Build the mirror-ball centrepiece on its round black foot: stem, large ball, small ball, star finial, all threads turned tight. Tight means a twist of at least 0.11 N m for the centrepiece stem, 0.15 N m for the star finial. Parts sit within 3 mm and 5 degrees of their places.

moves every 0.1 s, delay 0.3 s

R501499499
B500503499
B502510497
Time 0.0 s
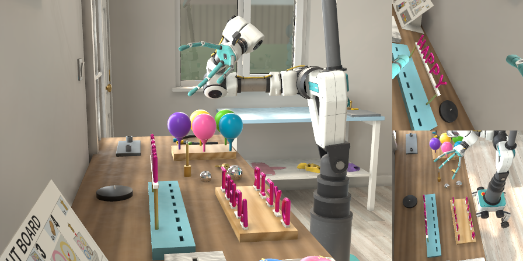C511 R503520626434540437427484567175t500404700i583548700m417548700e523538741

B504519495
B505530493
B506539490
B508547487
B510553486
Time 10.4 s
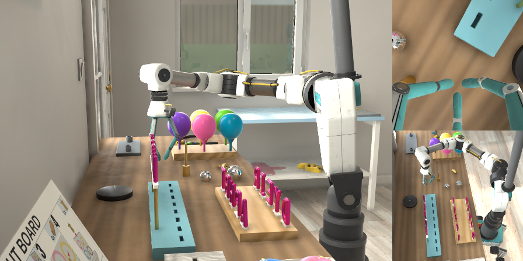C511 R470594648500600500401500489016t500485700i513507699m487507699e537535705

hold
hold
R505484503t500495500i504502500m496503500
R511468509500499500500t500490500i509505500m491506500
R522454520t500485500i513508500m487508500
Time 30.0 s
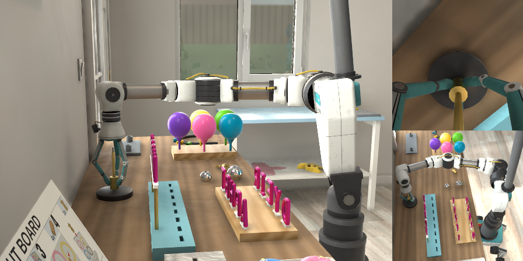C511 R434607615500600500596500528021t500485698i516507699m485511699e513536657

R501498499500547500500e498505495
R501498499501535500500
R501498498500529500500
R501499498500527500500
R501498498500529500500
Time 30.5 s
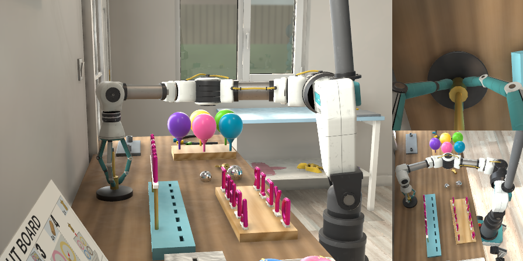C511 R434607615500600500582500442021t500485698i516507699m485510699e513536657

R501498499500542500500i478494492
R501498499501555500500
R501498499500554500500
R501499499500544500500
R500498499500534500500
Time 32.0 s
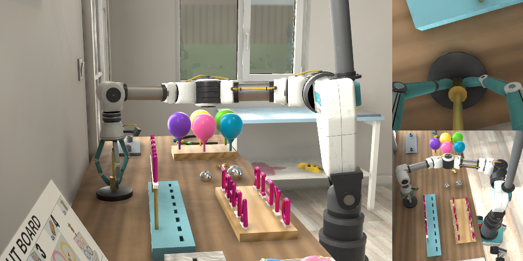C511 R434607615500600500433500426021t500484698i515507698m485509699e513538657

hold
hold
hold
R501498500501497500500t500507498i489497497m510494496
R501498500501492500500t500501500i500500501m500500501
R501498500500482500500t500499500i501500500m499500500
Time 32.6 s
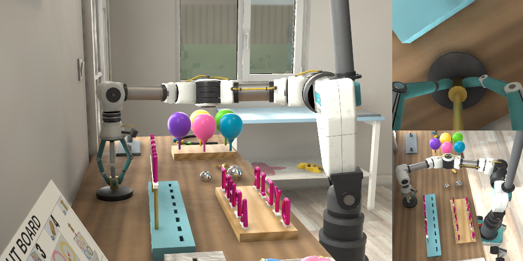C511 R434607615500600500419500442021t500484698i515507698m485509699e513538658

R500499500500470500500t500498500i501501500m499501500
R500499500500453500500t500498499i501501499m499501499
R501499499500438501500t500498500i502501500m498502500
R501499499500428501500t500498500i502501499
R501499499500424500500i502501500m498501500
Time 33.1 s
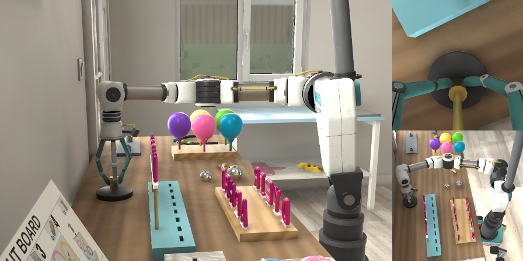C511 R434607615500600500430500429025t500482699i517509699m483510699e513538657

R501499499500423500500t500497500i502501500m498501500
R501499498500422500500t500497501i501502501
R501499498500422500500m499500500
R501498498500422500500i501501501
R501499498500422500500
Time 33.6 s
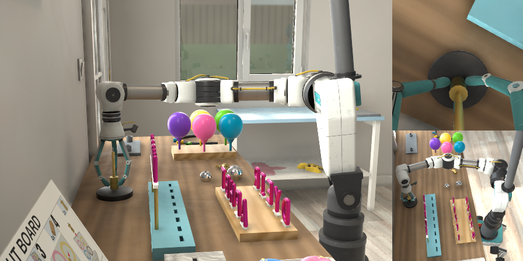C511 R434607615500600500518500402031t500479698i519510699m481512699e513537657

R501499498500422500500
R501499498500422500500
R501499498500422501500
R501498498499422501500
R502498499499422500500
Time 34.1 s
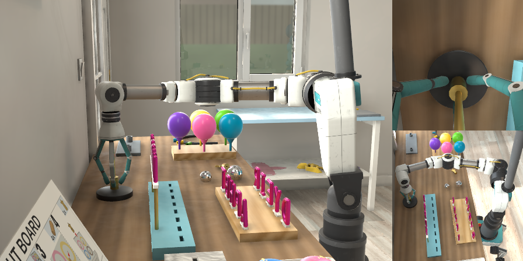C511 R434607615500600500596500471035t500476699i521512700m480512699e513537657

R502498499500422500500
R502499498500422500500
R502499498500422500500
R502499499500422500500
R502499499500422500500
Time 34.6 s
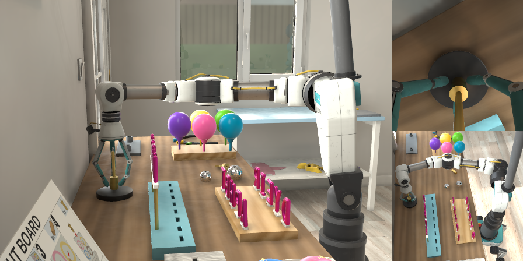C511 R434607614500600500569500572035t500476699i521512700m480512699e513536657

R502499499500422500500
R502498499500422500500
R502498500500422500500
R502498500499422500500
R502499500499425500500
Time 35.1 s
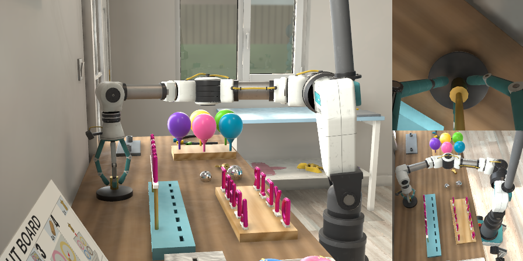C511 R434607614500600500467500595035t500476699i521512700m480512699e513536657

R502499500500435500500
R501499500500449500500
R501498500500468500500
hold
hold
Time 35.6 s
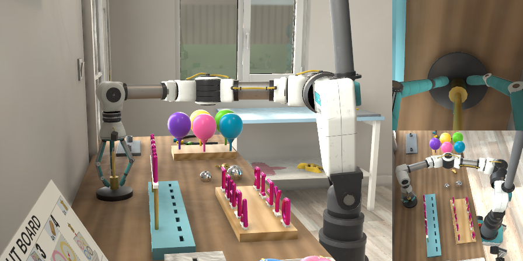C511 R434607614500600500402500518035t500476699i521512700m480512699e513536658

hold
hold
hold
R502499499500502500500t500505500i495497500m504498500
R502499499500505500500
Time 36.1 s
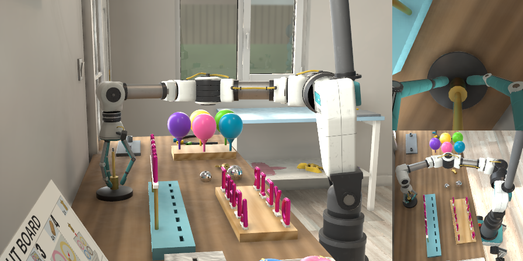C511 R434607615500600500401500490035t500476699i521512700m480512699e513536658

R501499499500513500500t500505500i495497500m504498500
R501499498500523500500t500504500i496498500m504497500
R501499498501542500500t500503499i494497498m504497499
R501499498501559500500t500508497i488494495m511493496
R501499498501571500500t500512495i482491492m517489492
R501499498500576500500t500509497i485494494m514490494
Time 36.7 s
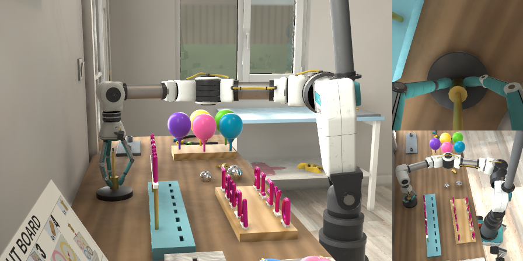C511 R434607614500600500400500507024t500483700i516508700m483510700e513536658

R501498498500578501500i486495495
R501498499500579501500
R501498499500579500500t500509497i483494494m515488494
R501498499500579500500t500511496i481493493m517487493
R501498498500579500500t500512496i479492492m519486492
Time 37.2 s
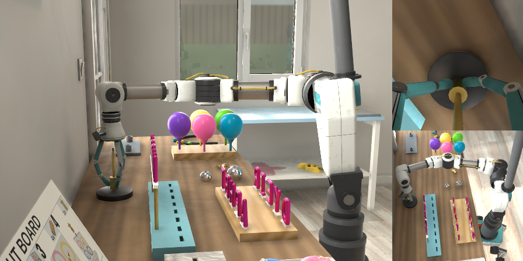C511 R434607614500600500452500588021t500485698i515507699m485511699e513536657

R502498498501579500500
R502498498500579500500m519485492
R502498498500579500500
R502498498500579500500
R502498498500576500500i478493492m518485492
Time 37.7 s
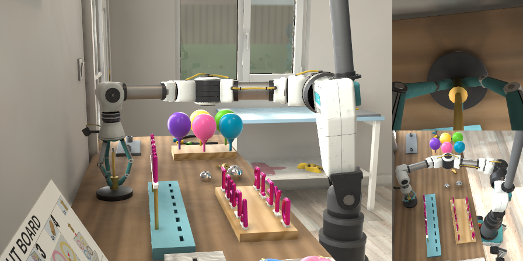C511 R434607615500600500558500582020t500485698i515507699m485511699e513536657

R501498498500562500500
R501498498500546500500
R501498497500535500500
R501498497500529500500
R501498497500527500500
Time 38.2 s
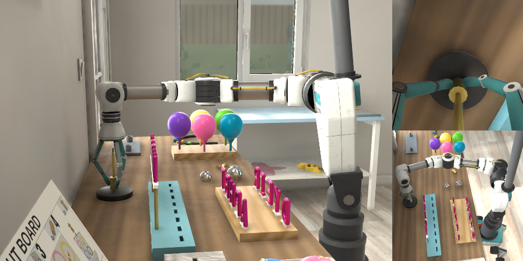C511 R434607615500600500600500494020t500485698i515507699m485510699e513536657

R501498497500526500500i478494492
R501498497500526500500
R501498497500526500500
R501498497500526501500
R501498497500526501500
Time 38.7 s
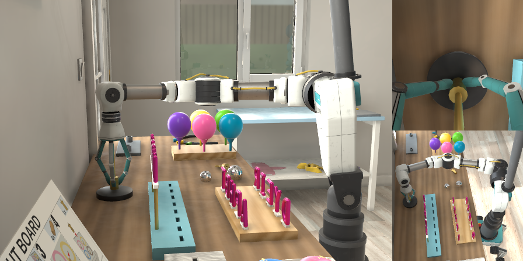C511 R434607615500600500589500454020t500485698i515507699m485510699e513536657

R501498497500526500500
R501498497500528500500i477495492e499505496
R501498497500542500500
R501498498500558500500
R501498498500570500500
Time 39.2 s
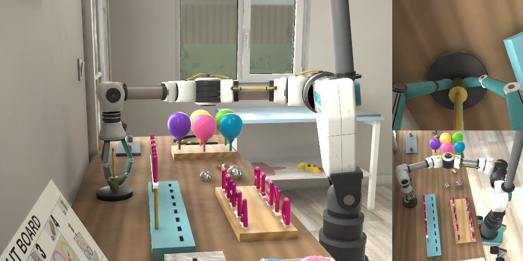C511 R434607615500600500566500425020t500485698i515507699m485510699e513536657

R501498498500576500500
R501498498501578500500
R501498498501577500500
R501498498501566500500
R501498499500552501500
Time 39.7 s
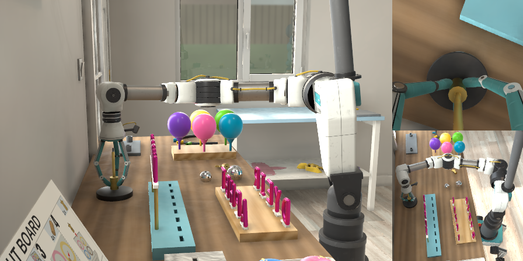C511 R435607615500600500486500401020t500484698i514507699m484509699e513538657

R500498499500532501500i480494493m520488492
hold
R500498500500506500500
hold
Rm521488491
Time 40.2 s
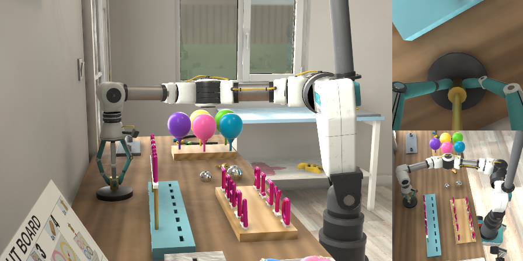C511 R435607614500600500421500439020t500484698i513508699m483509699e513538658

hold
R501498500500498500500t500506498i490497497m511494496
R501498500500495500500t500499500i499500500m500500501
R500498500500488501500i501500500m499500500
R500499500500477501500t500499500i501501500m499501500
R500499500501462501500t500499500i501501500m499501500
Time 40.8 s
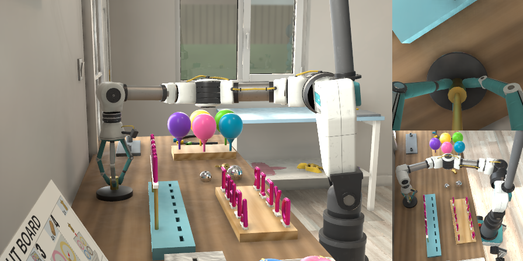C511 R435607614500600500420500441021t500484698i514508699m483509699e513538658

R500499500501445500500t500498500i502501500m498502500
R500499500500433500500t500498500i503501500m498501500
R501499499500427500500i502501499
R501499499500424500500
R501498499500423500500i502501500
